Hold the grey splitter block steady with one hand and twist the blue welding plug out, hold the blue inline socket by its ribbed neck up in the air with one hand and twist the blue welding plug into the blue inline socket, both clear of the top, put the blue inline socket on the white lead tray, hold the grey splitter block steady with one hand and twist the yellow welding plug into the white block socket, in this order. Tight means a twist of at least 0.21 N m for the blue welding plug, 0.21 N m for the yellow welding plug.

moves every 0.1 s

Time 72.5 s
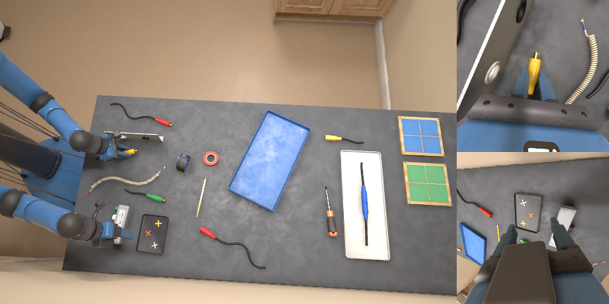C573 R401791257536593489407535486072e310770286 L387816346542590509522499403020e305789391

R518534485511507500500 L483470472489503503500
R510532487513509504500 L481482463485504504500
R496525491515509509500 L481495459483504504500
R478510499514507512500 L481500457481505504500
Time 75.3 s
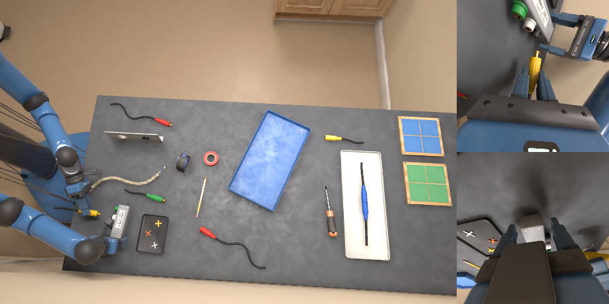C573 R384820258503598520401500516072e309768278 L358809282523552418507415448020e297790393

hold
hold
R500500500500500500484
hold
R500500500
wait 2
R499500500
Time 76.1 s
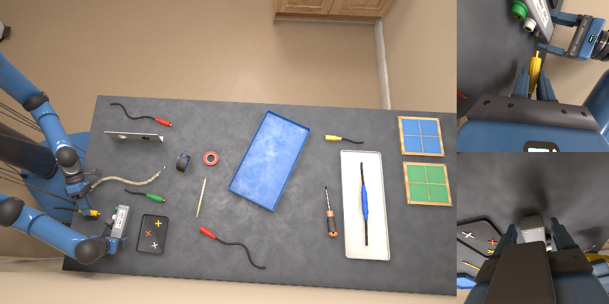C573 R384821258503598520401500516072e309768279 L358809282522552418507415448020e297790393

hold
hold
R500500500500500500460
R500500500500500500460
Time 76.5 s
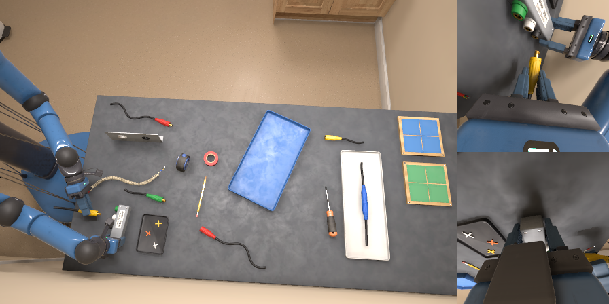C573 R384821258503598520401500516044e309768278 L358809282523552418507415448020e297790393

R500500500500500500460
R500500500500500500490
R500500500501500501490 L500500500
R500499500501500503490 L503502500
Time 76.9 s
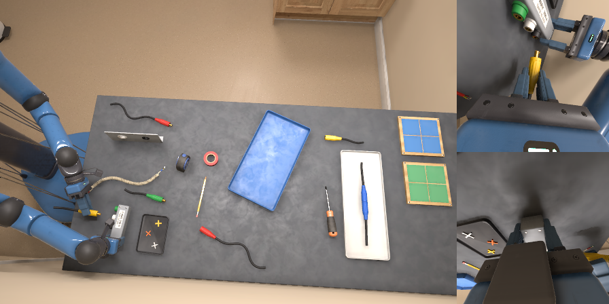C573 R384821258502598521401499516044e310768278 L358809282522552418507415448020e297790393

R501499500501500506500 L506506499500501500500
R501498500502500508500 L510509498
R501498500502500509500 L512511497499501501500
R501499500501500508500 L510510498
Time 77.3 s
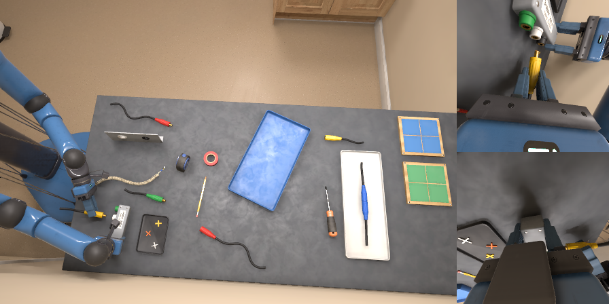C573 R385820258490597523402487516044e316761276 L363814281521552417507415448020e300789391

R501499500501500506500 L507507499
L504503500
R500500500500501501500
hold
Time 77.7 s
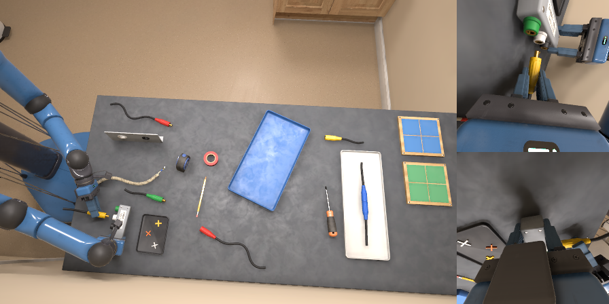C573 R385820258487596523403483516044e319757275 L364815280521552417507415448020e301789390

hold
L502500499501501500500
L504500498
L506500499501500500500
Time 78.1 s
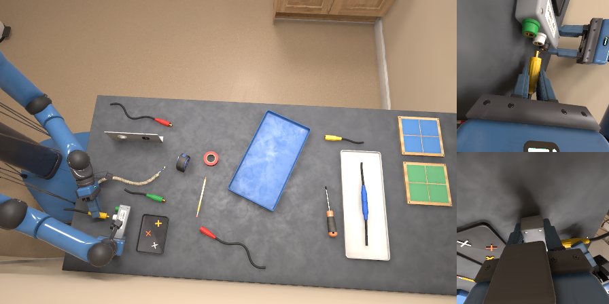C573 R385820258487596523403483516044e320757275 L366815280520553417506415447020e302789389

L507500499
L505500499
L503500500
L503500500
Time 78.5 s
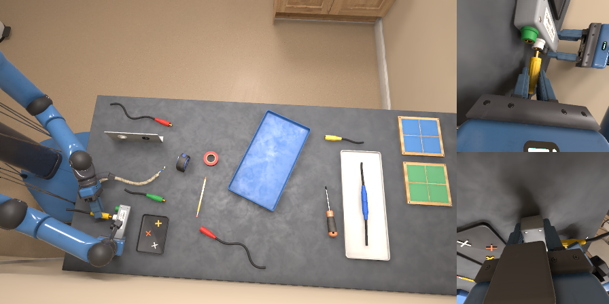C573 R385820258487596523403483516044e320757275 L368815280520553418506415447020e303788388

L503500499
L503500499
L503500500
L503500500
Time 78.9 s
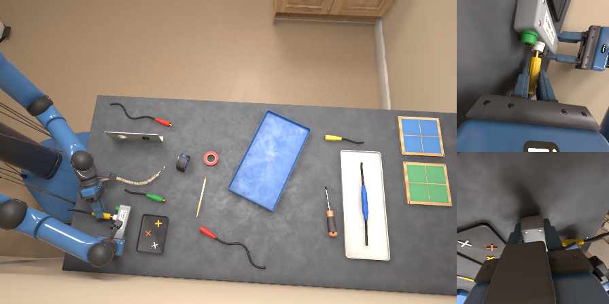C573 R385820258487596523403483517044e320757275 L369816280520553418507416447020e304788387

L503500499
R499500501
hold
hold
L503500499500500499500
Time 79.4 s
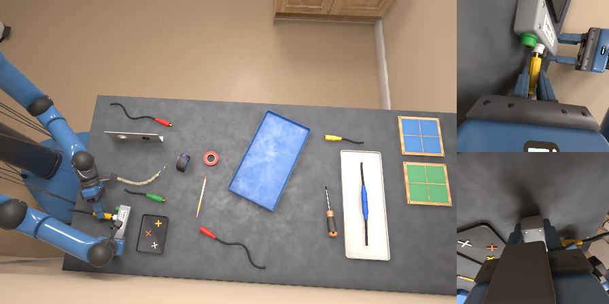C573 R385820258487596523403483517044e319757275 L370816279521553418507416447020e304788387

L505501499499500498500
L505500499499499499500
L504499498501498502500
L503498499501499503500
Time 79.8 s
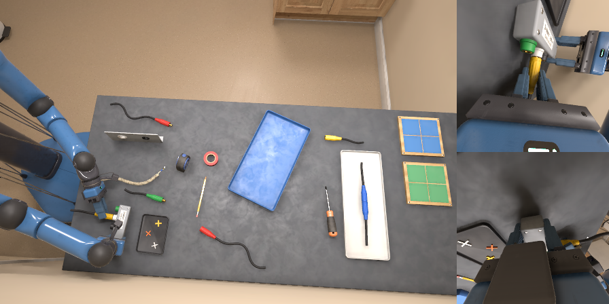C573 R385820258486596523403482516044e320756275 L371816279521553418506416447020e305788386

L503499500500501503500
L502500500499502501500
L501500500499502500500
L501500499499500499500
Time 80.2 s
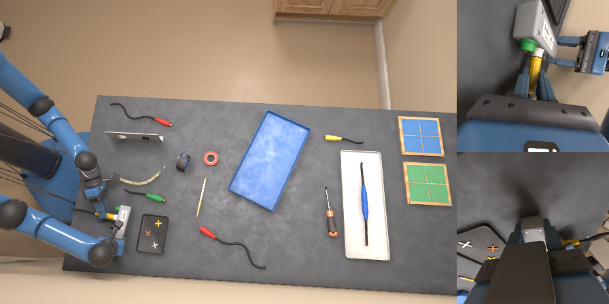C573 R385820258487596524403482518044e320756275 L372816279519553417506415447020e306787386

L500500498501499499500
L500500499507500499500
L500499499513502499500
L501500499519503498500
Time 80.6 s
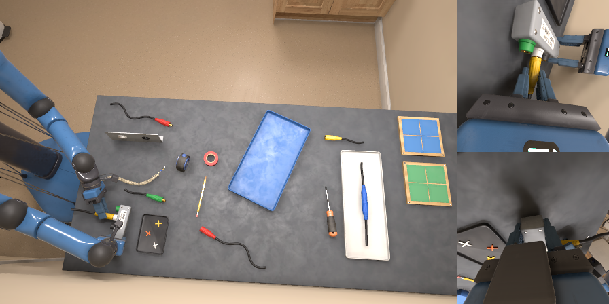C573 R385820258486596523403482517043e320756275 L372816279520561424503422438020e307787384

L501500499524504497500
L500500499526505496500
L500500500527505496500
L500500500527505496500
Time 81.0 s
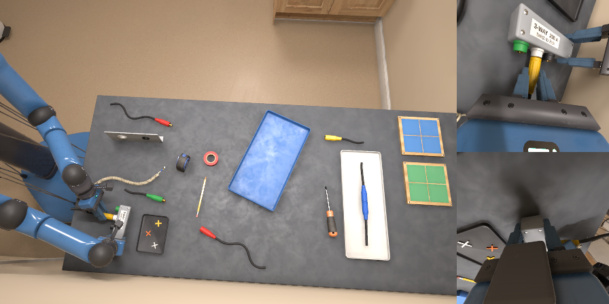C573 R385820258486596523403482517044e320756275 L372816280521585452494452413020e313781371

L500500500526504496500
L500500500522504497500
L500500500517503498500
L500499500511502499500
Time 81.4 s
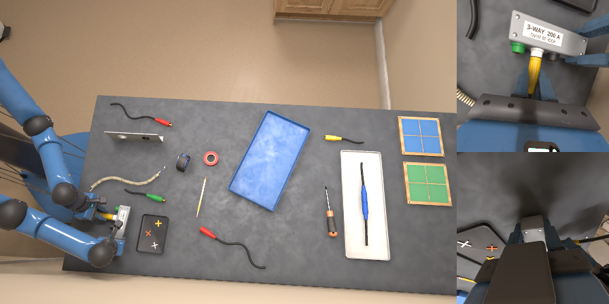C573 R385820258486596523403482516043e320756275 L371816280524595482486485402020e316773358

L500499500506501500500
L500499500503500500500
hold
hold
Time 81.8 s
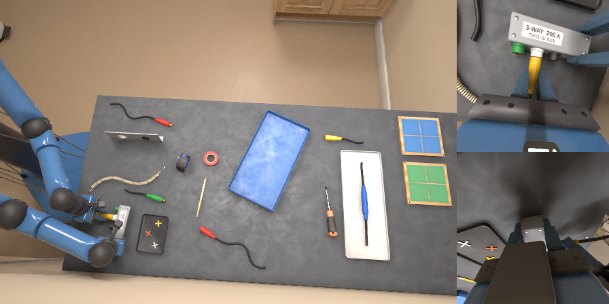C573 R385820258486596523403482516043e320756275 L371816280525596487485491402020e317771356

L500499499500500501510
hold
hold
hold
hold
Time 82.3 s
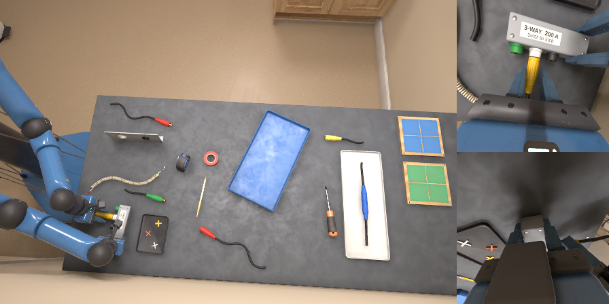C573 R385820258487596523403483516043e319757275 L371816280524596487485491402030e317770355

hold
L500500501499500500500
L500500500493499501500
L500500500485497502500
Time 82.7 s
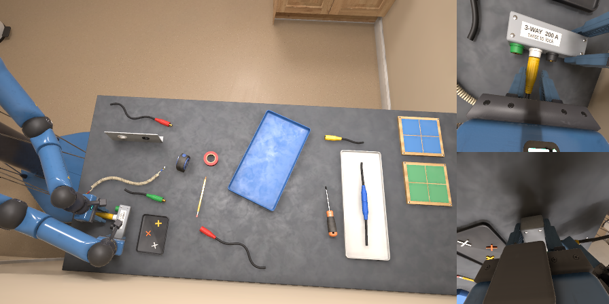C573 R385820258487596523403483516043e319757275 L371816279523595480486483402030e317772357

L499501500478496504500
L500500500473495505500
L500499500470495505500
L499499499469495505500
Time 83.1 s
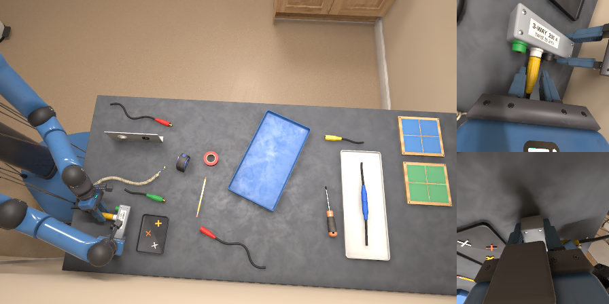C573 R385820258487596523403483516043e319757275 L371816279519581444496444417030e313781372

L499499499469494505500
L500499499471494504500
L500499500475495504500
L501500501480496503500
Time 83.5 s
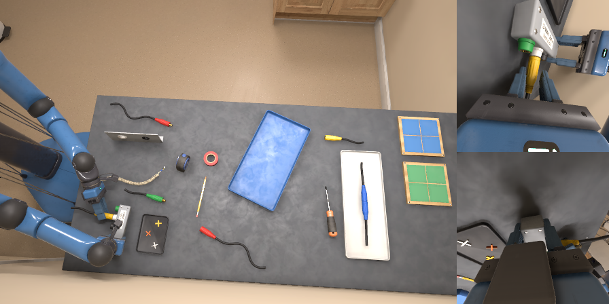C573 R385820258487596523403483516043e319757275 L371816279520553418507416447030e306787385

L500500501486498502500
L500500500492499501470
hold
hold
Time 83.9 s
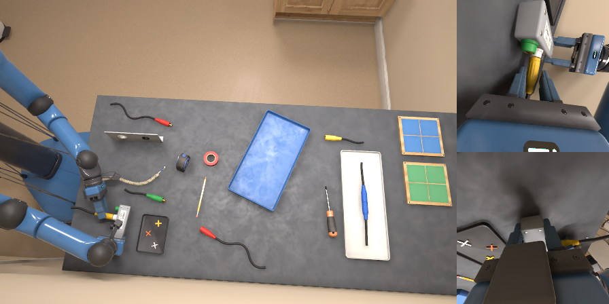C573 R385820258487596523403483516043e319757275 L371816279521545413509411456030e304788388

L499500500500500500500
L500500500
L500499500
hold
L500499500505501499500
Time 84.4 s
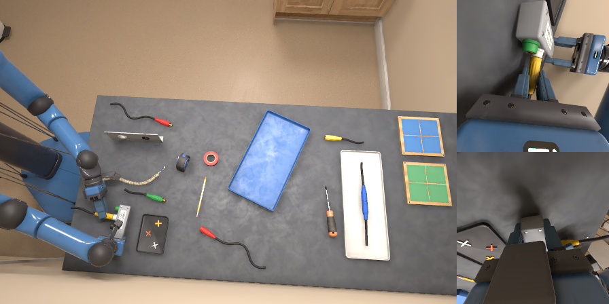C573 R385820258487596523403483516043e320757275 L371816279521545413509411456020e304788388

L499499500512503498500
L499499499518504497500
L500500499522505496500
L500500499523505495500
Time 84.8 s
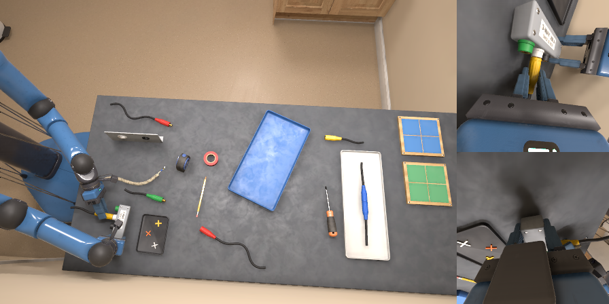C573 R385820258486596524403482516043e320757275 L371816279519566427503425433020e308786382

L500500499523505496500
L500499500524505496500
L500499500524505496500
L500500500524505496500
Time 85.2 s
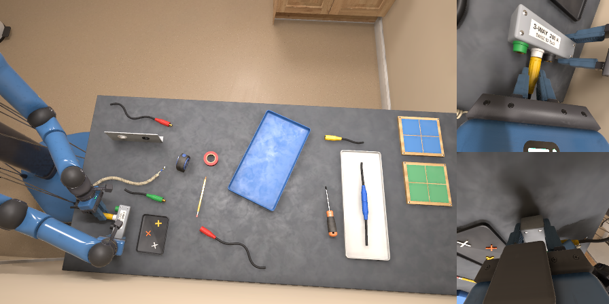C573 R385820258486596524403482516043e320756275 L371816280520587455494455411020e313780370

L500499500523505496500
L499499500520505497500
L500499500516504497500
L499499500511503498500
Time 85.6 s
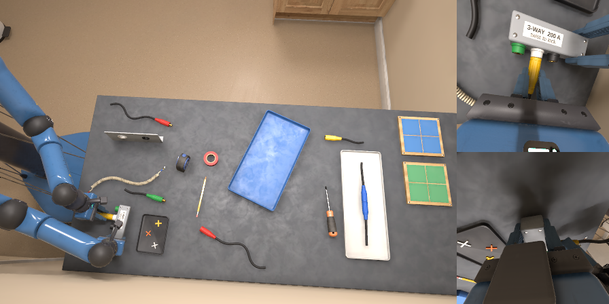C573 R385820258486596524403482516043e320757275 L371817280524596482487485402020e316772358

L499498500506502499500
hold
L500499499501501500500
hold
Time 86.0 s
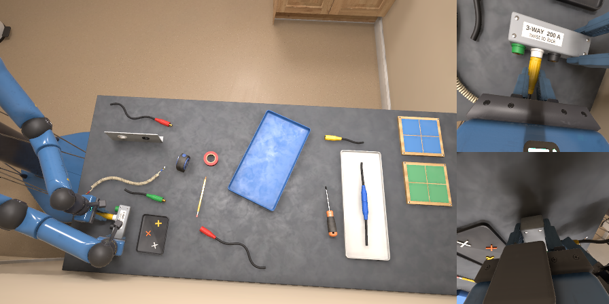C573 R385820258486596524403482516043e320757275 L372816280524596487486490402020e317771356

hold
L499498499500500500510
hold
hold
hold
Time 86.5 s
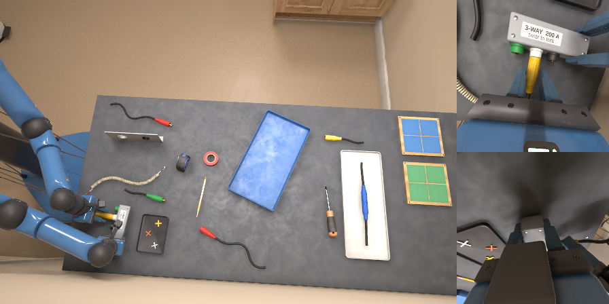C573 R385820258487596523403483516043e319757275 L371816280524596487486490402030e317771356

hold
L500501500494499501500
L500501500486498502500
L500500501479497503500
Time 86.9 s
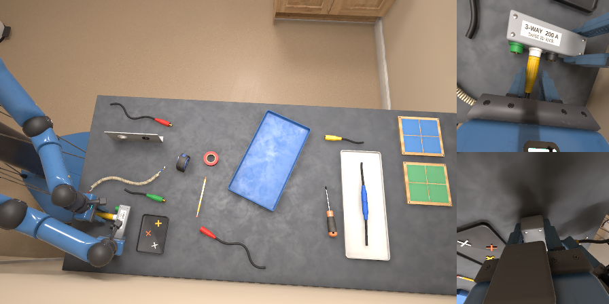C573 R385820258487596523403483516043e319757275 L371816279523595477487480403030e316774360

L501499500475496504500
L500500500477496504500
L500500500482496503500
L500500499488497502500
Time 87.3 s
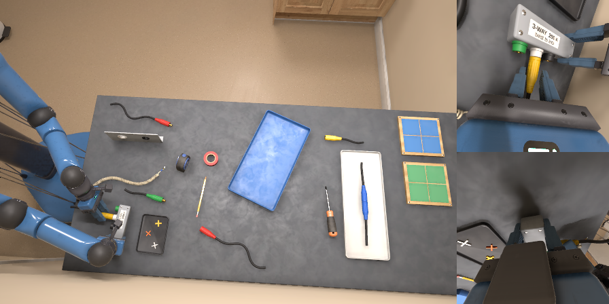C573 R385820258487596523403483516043e319757275 L371816280520583449495449414030e312782373

L500500499493499501470
hold
L500500501499500500500
hold
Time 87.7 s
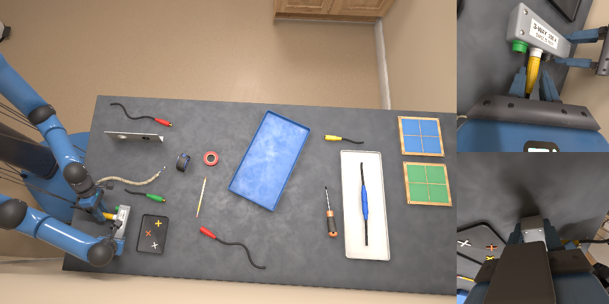C573 R385820258487596523403483516043e319757275 L371816279520580444497443418024e311783375

hold
hold
L500498499500500500500
L500498499504501499500
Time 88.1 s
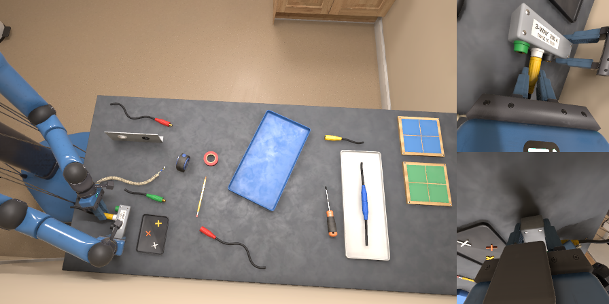C573 R385820258486596524403482516043e320757275 L371816280520581445497444417020e311783375

L500499499509502498500
L499499499514503497500
L500499500518504497500
L500499500517504497500
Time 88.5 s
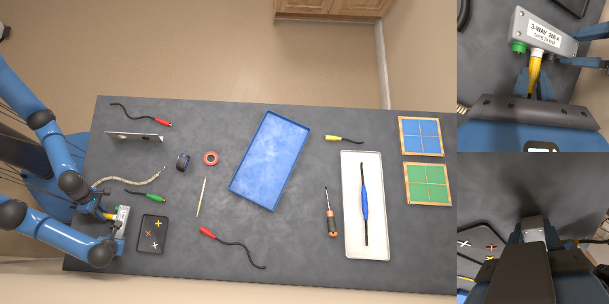C573 R385820258486596525403482516043e320756275 L371816280521590462491463408021e314779368

L500500500514503497500
L500500500510502498500
L500500500507501500500
L500500500505501500500
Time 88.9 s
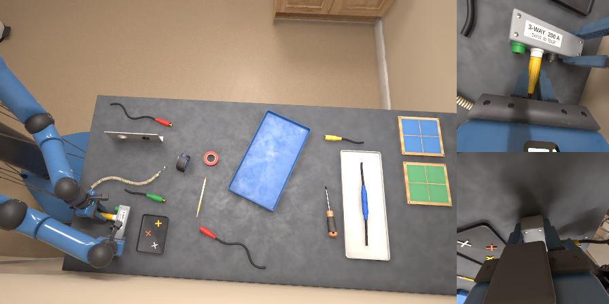C573 R385820258486596524403482516043e320756275 L371816280522593472489474404021e315776363

hold
hold
L500500500501500500516
hold
hold
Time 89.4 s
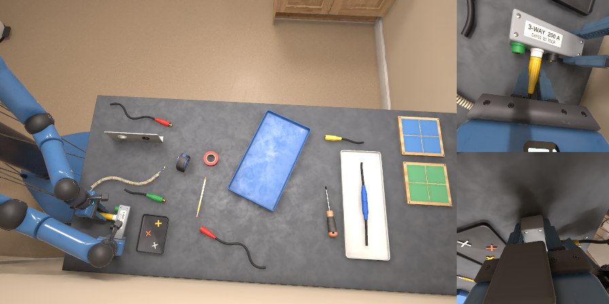C573 R385820258486596524403482516043e320757275 L371816280522593472488474404021e315776362

hold
hold
L499500500
R499500500500500499500 L498498501
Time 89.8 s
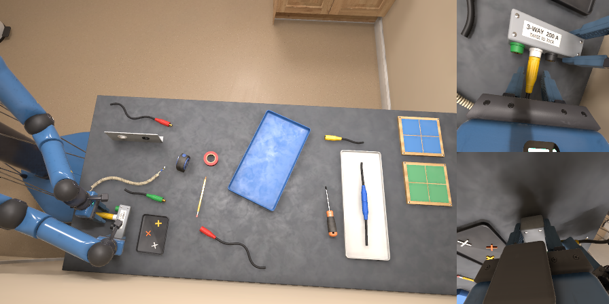C573 R385820258487596523403483516043e319757275 L371816279522594473488475404037e316775362

R499501500500500496500 L495494503
R499502500499500494500 L491491504
R499502501499500492500 L488488505
R498502501499500492500 L489487505
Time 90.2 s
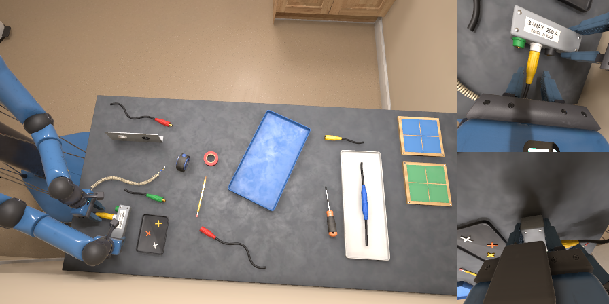C573 R385820258497598522402493517043e314764277 L368812281522594473488475404037e314776363

R498501501499500494500 L491489504
R499501501500500497522 L494485505
L497474506499500500500
R500493499500500500500 L501469509497500499500
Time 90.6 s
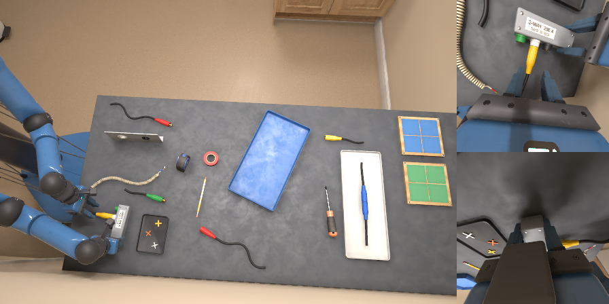C573 R384821258503598520401500517044e310768278 L365804283523593472488474404037e313777364

R501481498 L506472513494500499500
R506472496499500497500 L507481512494500499500
R514467493496501492500 L503492506
R521476491493502488500
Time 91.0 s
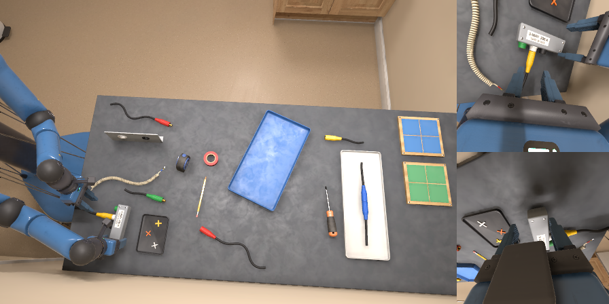C573 R388810256509598517402506518065e310767278 L367796288524591466488468406037e313779367

R525495492490502484500
R513496497489501485500
R489479505490501490500
R476469509492501495500
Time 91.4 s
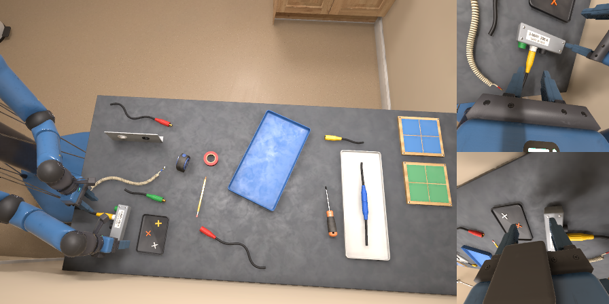C573 R392804255529596502406528517065e304773282 L367796287524591466488468406037e313779367

R476473509495501499500
R484483505497501500500
R493494502
R499500500500500501500
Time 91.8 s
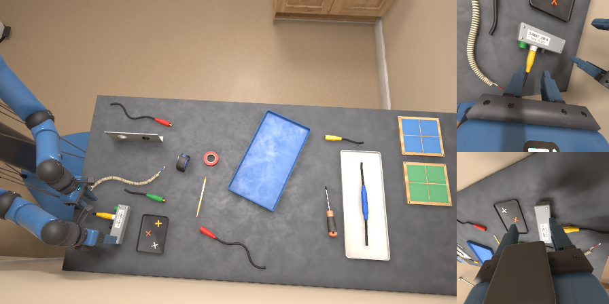C573 R384795257531595496406531516065e300777285 L367796288524591466488468406037e313779367

hold
hold
hold
hold
